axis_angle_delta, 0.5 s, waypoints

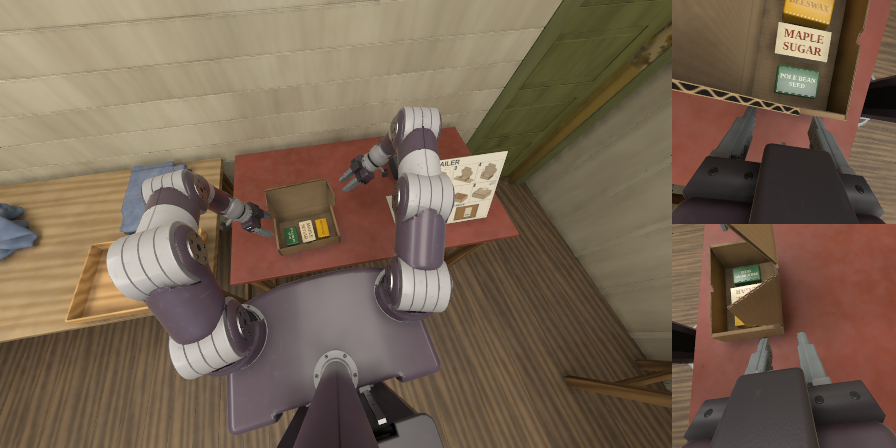R 527 -187 189, 5 65 -76, 100 1 7, 36. L 462 144 110, -1 -42 -91, -100 1 1, 70. Base. Camera 8 -23 907, 44 -11 -89, -24 -97 0

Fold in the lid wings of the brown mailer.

right position: 0.0 0.1 0.1; rotation: -0.63 -0.77 -0.07 0.1
left position: -0.1 0.1 0.0; rotation: -0.91 0.06 -0.41 0.1
base: 0.0 0.1 0.0
